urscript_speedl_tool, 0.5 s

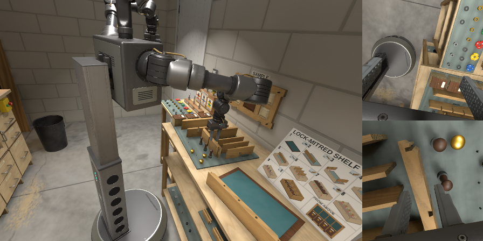R 250 549 844, 0 100 0, -95 0 -31, 34. L -212 147 1368, 0 100 0, 94 0 35, 110. Base. Camera 1519, 4 47 88, 100 -8 0

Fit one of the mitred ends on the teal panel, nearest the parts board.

speedl(in_tool([-0.084, -0.009, 0.002, 0.00, 0.00, 0.00]), a=5) # right
rq_move(177) # right
speedl(in_tool([0.000, 0.000, 0.000, 0.00, 0.00, 0.00]), a=5) # left
rq_move(0) # left
set_base([0.000, 0.000, 0.000])
